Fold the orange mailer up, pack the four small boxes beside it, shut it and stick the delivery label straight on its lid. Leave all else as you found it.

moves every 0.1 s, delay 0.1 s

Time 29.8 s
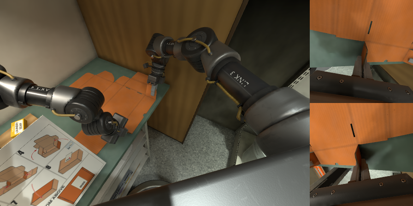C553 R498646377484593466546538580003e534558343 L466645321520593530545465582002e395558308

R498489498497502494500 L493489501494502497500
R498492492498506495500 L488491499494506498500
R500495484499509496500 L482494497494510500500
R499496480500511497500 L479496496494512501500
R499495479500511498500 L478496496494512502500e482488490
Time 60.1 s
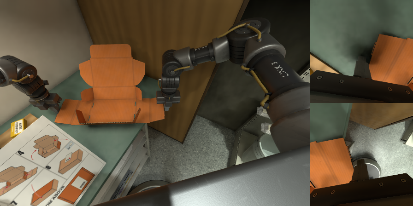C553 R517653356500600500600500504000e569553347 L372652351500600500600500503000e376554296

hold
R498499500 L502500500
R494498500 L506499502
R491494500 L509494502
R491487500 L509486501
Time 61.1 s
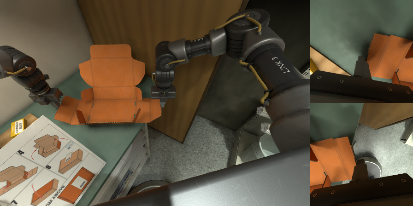C553 R509643356500600500600500503000e563547348 L380642351500600500600500503000e375546295

R479477499e482481498 L522478501
R478475499 L523475501
R475475499 L525476501
R473477499500500501500 L527479501500500499500
R471480499500500503500 L529482501500500498500
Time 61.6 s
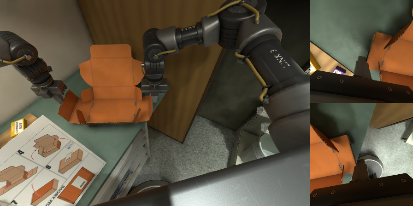C553 R498631355500600500600500503000e553538346 L392630352500600501600500503000e377539296

R469483498500500505500 L531484501500500495500
R467485498500500508500 L534486502500500491500
R465490499500500510500 L536490502500500489500
R464495499499500511500 L537495501500500489500
R462499499499500512500 L537500501500500489500
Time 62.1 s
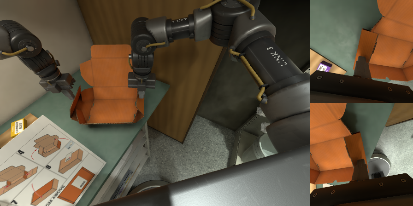C553 R481624355487599500599513503000e548537346 L408624353513599501599487503000e378538297

R463504499500500512500 L536504501500500488500e501508502
R471506499500500509500 L528506501500500491500
R485505500 L516504501500500495500
R496503500
L500502500
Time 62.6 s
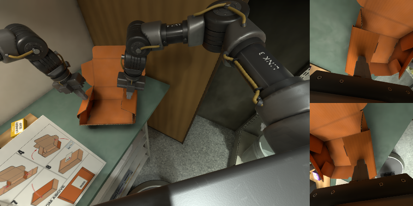C553 R470625354475597500597525503000e546541346 L420625353525597501597475503000e379540298

hold
R503501500 L497501500
R515498500500500496500 L484498500500501504500
R529495500500501493500 L470495499500501507500
R538496500500501491500 L462496499500500510500
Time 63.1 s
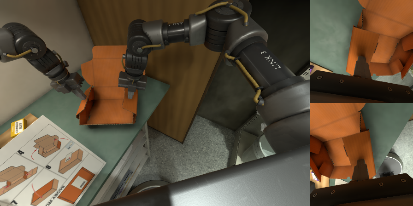C553 R475624354479598500598521503000e548539346 L414624353521598501598479502000e378538297

R540500500500500489500 L461500499500500511500
R541506501500500486500e503490499 L461505499499500513500
R541510502500500484500e496485497 L459510499499500515500
R541516501500500489500e506490499 L459516500500500511500
R542519501e522499502 L459519499
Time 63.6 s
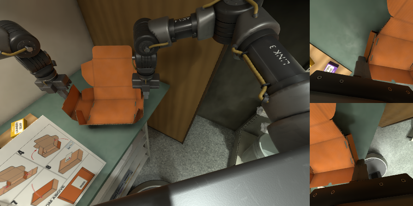C553 R494627354499600500600501503000e551534345 L395627352501600500600499502000e379537296

R541516501 L460516498
R536508501499503500500 L466508499499497500500
R524494499496516502500 L476494498495483498500
R512482498491532504500 L488482497491468495500
R504475498488541506500 L497475498489459494500e519490513
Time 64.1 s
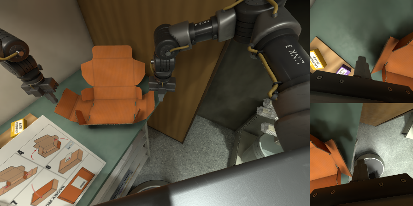C553 R509628354496600495598503482000e567535346 L380628351505600494597497524000e378540296

R500474498487543506500 L502474498488457493500e521485513
R495474498488543506500 L507473499488457494500e521485512
R490474498488543506500 L510473499488457493500e517488509
R487475498488543507500 L512475499488457493500e510488504
R484477500488542507532 L515477501489458493532e502490499
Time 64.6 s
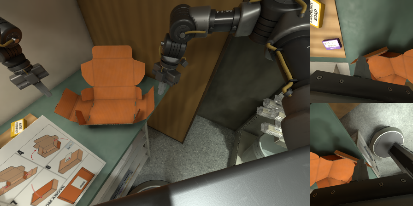C553 R506615354476596484558501419000e580536345 L383615351525596485553499585000e386533301

R478485504489537506500 L522485505490463494500e500496499
R470494509490532505540 L529493510491468495540e501502501
R466499512491530504540 L533499513491471495540e499505501
R465500513492527504540 L533501515492473495540e497506500
R466501512496517503540 L532501514495482497540
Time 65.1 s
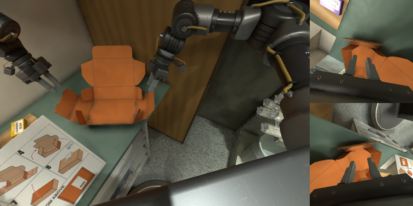C553 R492611358460591487505488401049e578542346 L398611355541591489500512599040e386533301

R469503510499507501540 L530503512498493499540
R477513507500501500540 L524512509500499499540
R486524505500500500530 L515524506501500499539
R493531503 L507532503
R497530501 L502531501500500500500
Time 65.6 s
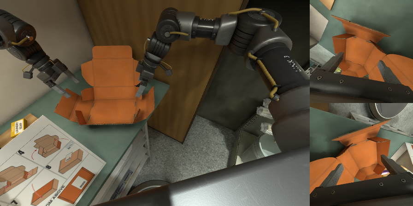C553 R481619361458590488499487401108e567548347 L408619360543590491494513599108e388540304

R500520500 L500520500
hold
hold
hold
hold
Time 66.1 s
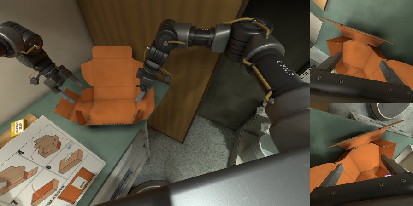C553 R481624361458590488499487401108e567552348 L408624360543590491494513599108e389544305

R500509502499500500500 L500508502499500500500
R501517504498500500500 L500516503498500500500
R501519504 L501519502
R500514502e497505501 L500515501
R500508496 L500509497
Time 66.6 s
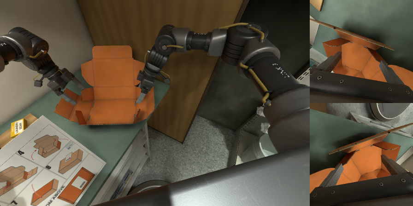C553 R481630363458590487499485401108e566555347 L408630361543590489494515599108e392548306

R500504491501499500500 L500506492501500500500
R499505491501499500500 L502506491501500500500
R499505492501500500500 L502505492501500500500
R499506492501500500500 L502505491501500500500
R500506492501500500500 L503506491501501500500
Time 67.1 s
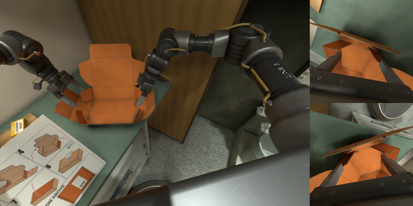C553 R481630360458590491499490401108e568555348 L407630358543590494493511599108e383548302

R500506491 L502506491501501500500
R499506491500500500500 L501506491
R499506492500500500500 L501507492500500500500
R499507492 L502507492
R499507492500499499500 L502507492500500499500
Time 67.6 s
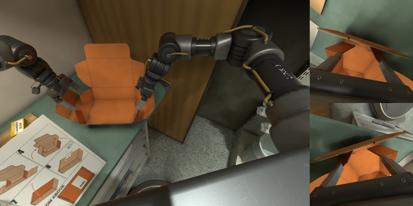C553 R481632356457590494499493400108e570556348 L408632354542591497492507599108e375549296

R500507493 L502507492
R500508493 L501507493
R499509492500501500500 L502508492500500500500
R498509494 L503509494
R496509498501501499494 L503510498501500500495
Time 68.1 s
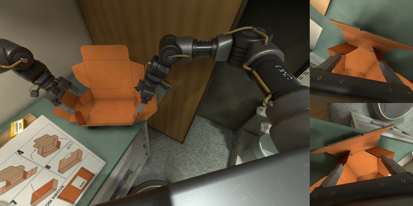C553 R481632353457590493499492400108e570557348 L408632351543590496493508599107e372549294

R494510501 L504511501
R493510503502500499484 L504511503501499501485
R492511503 L506512502
R492511502502501500488 L506512501501500500488
R491512502502501500500 L506513501
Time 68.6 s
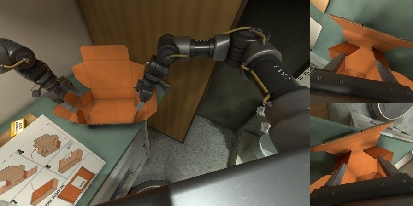C553 R480632354457590493499491400077e568557348 L410632352543590496493508599076e374550295

R492512502502500499488 L506512502501500500488
R492513501502499499500 L507514502501501500500
R492512501502499499490 L507512502501501500489
R492514501503499499500 L507514502502502501500
R493513502504498499491 L507513503503502501491
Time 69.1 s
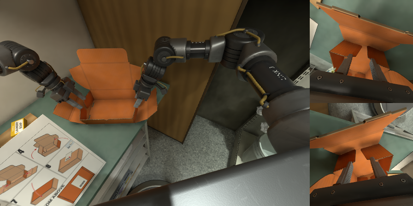C553 R477634355457590495500494400049e565558348 L412634353543590498494505600049e374551296

R493514501505498499500 L506514502504503501500
R494512501504498499494 L505512502504503500494
R496512501503498499500 L503512501
R498509501501499499500
L501509501500500501500
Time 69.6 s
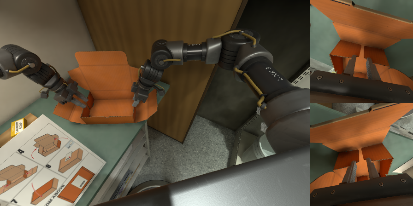C553 R475636355457590499503500400029e563559348 L415635354543590501497500600029e373552295

hold
hold
hold
R503505500
R505499500
R503488500 L499509500
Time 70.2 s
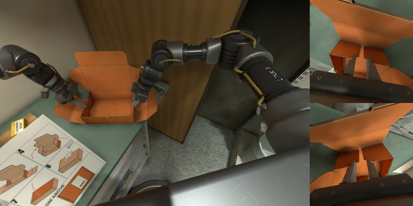C553 R475635355457590499503500400030e564559348 L415635353543590502497499600030e373552294

R499476500e500480501
R498468501e500474501 L499510500e502503501
R500467502502498499497 L499511500
R508471504510489497500
R517477507518479494500
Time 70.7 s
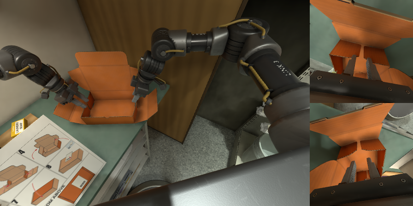C553 R476623355458591500505503400029e565548348 L415636354543590502497499600029e373553294

R525486508523473492500
R531495510525472491500
R533499511525472492500
R534501511525471492497
R533500511525472492500e527491495
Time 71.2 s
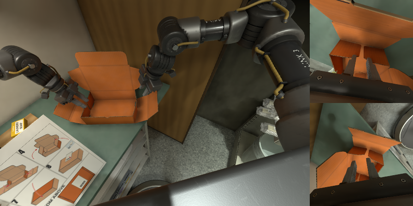C553 R490617358465591521551537422029e575539347 L415636353543590502497499600029e373553294

R532500510525472491500
R532500510525472491500
R531501510525472492500
R530505510525472492500
R527510509523474493500
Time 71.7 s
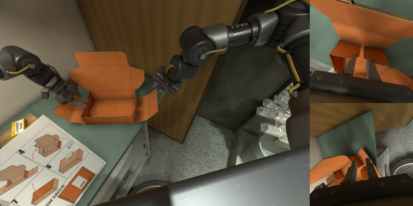C553 R507617363462582543583550477026e593541343 L415636353543590502497499600029e373553294

R517520507515483495500
R506528504e514527495
R494533502e497525502
R488531501500500500500e491523505
R490520501
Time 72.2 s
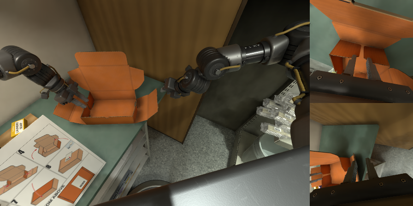C553 R512628364458576549588547503026e599553341 L415636353543590502497499600029e373553294

hold
R499502502
hold
hold
hold
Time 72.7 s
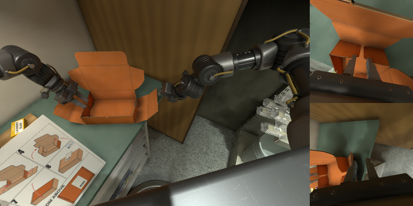C553 R510631364458576549588547503026e599555341 L415636353543590502497499600029e373553294

hold
R499502503
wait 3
R493506502
R486509501
R479500501
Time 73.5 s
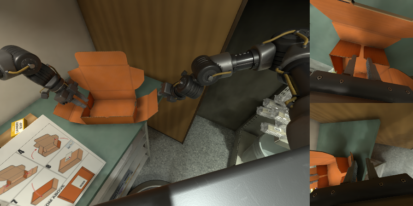C553 R508633365458576549588547503026e596556342 L415636353543590502497499600029e372553294

R475487500500500500518
R474483501
R475487501500500500536
R476494501500500502500
R475499501500500504530
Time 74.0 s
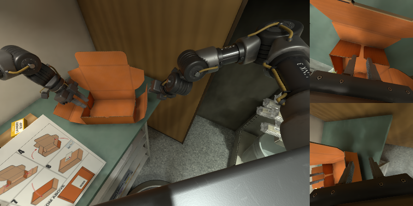C553 R496627364457575549588548503057e584552346 L415636353543590502497499600029e373553294

R472508500499500508500e491516502
R469515500499499511500e496526499
R472519501499499509500e496528499
R476518501500500505487
R475512501500500502500
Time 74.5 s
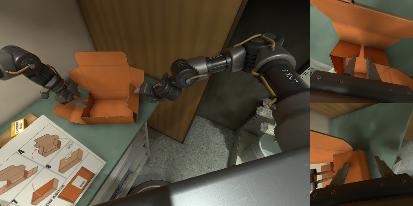C553 R482632364447569549580560503073e579562346 L415636353543590502497499600029e372553294

R474507500500500499488
R475506500500500495500
R479508501500500491500
R483509501500499490500
R485509501500500489497
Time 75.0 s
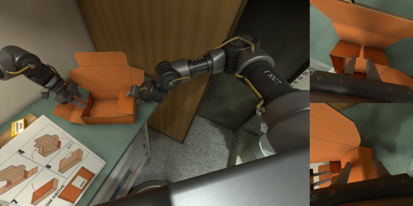C553 R472634364452573549584554503061e563562348 L415636353543590502497499600029e373553294

R490511501500500486500
R494510501500500483493
R498510502500500480500
R499510502500500479494
R500512502500500480500
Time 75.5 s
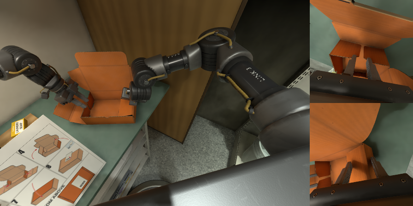C553 R470638363474583549596528503049e542557346 L415636353543590502497499600029e373553294

R500513502500500481493e457493489
R502513502500500482500e458491486
R501512502501500483497e457488484
R503510502501500483500e459489483
R505509502500500485495e466492484
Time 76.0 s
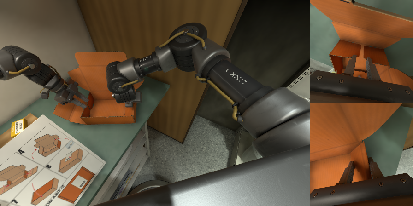C553 R471643363500586551600498504040e521552339 L415636353543590502497499600029e373553294

R507507502500500490500
R506507502500500496490
R507505503
R506504502499500499490
R507504502
